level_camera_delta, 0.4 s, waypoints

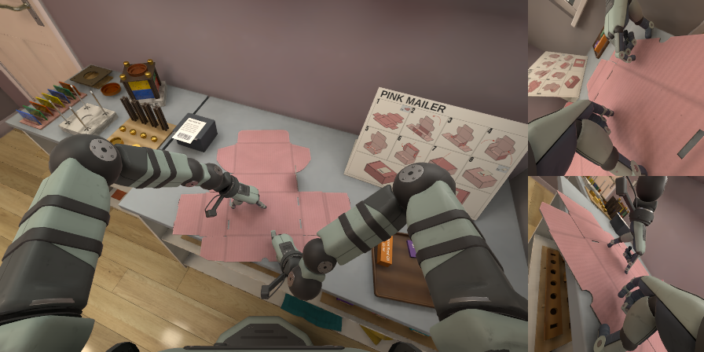R 40 708 242, -5 98 17, -26 -18 95, 33, tips 13 8 92, 13 69 91, 5 37 62, -9 34 55. L -48 703 385, -2 99 11, -100 -2 -1, 61, tips 12 11 102, 12 -90 103, 5 -36 62, -8 -34 55. Base. Head 0 54. Camera 713, 0 81 59, 100 0 0

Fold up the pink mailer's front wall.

R500473520501500500495t497505498i500500501m500499501 L499517498498500501485t500494501i503499499m500500500r500500500 B500500500
